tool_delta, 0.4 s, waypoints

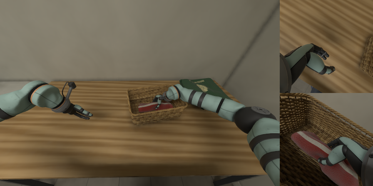R 110 497 456, -29 93 -20, -27 12 96, 30, tips 15 19 105, 17 78 107, 3 46 107. L -252 385 289, 77 64 0, 61 -72 -34, 35, tips 13 -15 104, 17 -63 105, 3 -63 105. Base. Head 0 30. Camera 542, 0 64 77, 100 0 0

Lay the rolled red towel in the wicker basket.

R496505507500500500484t498506498i500501500m501494497 L500500500500500500501t500500500i500500500m500499500 B500500500 E500501
